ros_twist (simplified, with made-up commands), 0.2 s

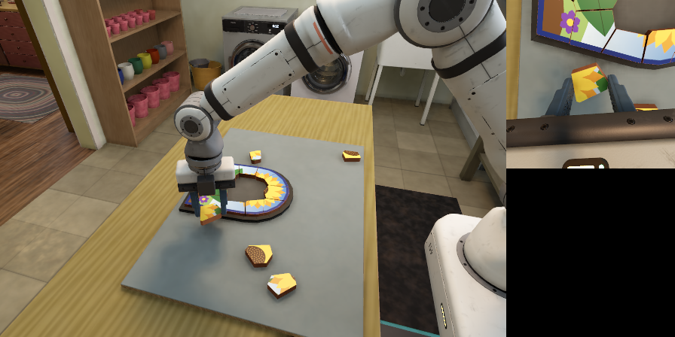R 650 71 66, 0 0 -100, -92 -39 0, 45. Camera 423 511 539, 23 -77 -60, -96 -28 -1

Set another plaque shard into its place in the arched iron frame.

twist: {linear: {x: -0.016, y: -0.109, z: 0.005}, angular: {x: 0.00, y: 0.00, z: 1.57}}
gripper: {position: 0.040}
